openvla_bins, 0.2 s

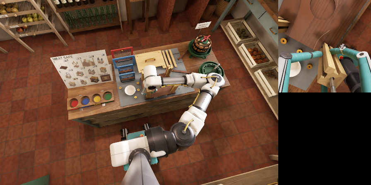R 71 -4 1033, 2 40 92, 24 89 -39, 25, tips 0 -14 196, 20 9 198, -19 9 198. Base. Camera 1072, 0 -36 -93

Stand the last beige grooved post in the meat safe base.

128 129 128 128 128 128 15 128 128 128 131 129 129 125 128 128 128 128 128
